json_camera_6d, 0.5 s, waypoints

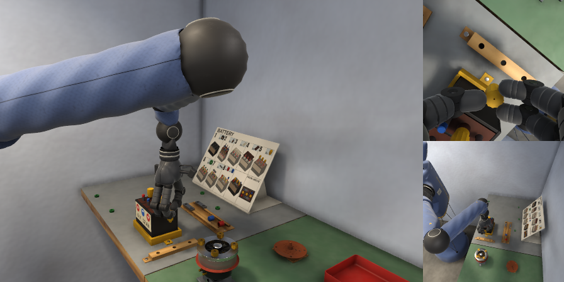R -128 225 983, -2 98 22, -37 20 -91, 12, tips 0 -19 158, 15 15 160, -15 14 160. Base. Camera 558, 1 -97 -23
{"arm": {"position": [-0.128, 0.225, 0.983], "rotation": [0.928, 0.097, -0.360, -0.373, 0.197, -0.907], "gripper": 0.012, "thumb": [0.000, -0.019, 0.158], "index": [0.015, 0.015, 0.160], "middle": [-0.015, 0.014, 0.160]}, "base": [0.000, 0.000, 0.000]}

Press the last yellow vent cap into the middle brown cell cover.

{"arm": {"position": [-0.180, 0.139, 1.045], "rotation": [0.871, 0.114, -0.478, -0.491, 0.170, -0.855], "gripper": 0.000, "thumb": [0.000, -0.014, 0.156], "index": [0.015, 0.008, 0.156], "middle": [-0.015, 0.009, 0.157]}, "base": [0.000, 0.000, 0.000]}
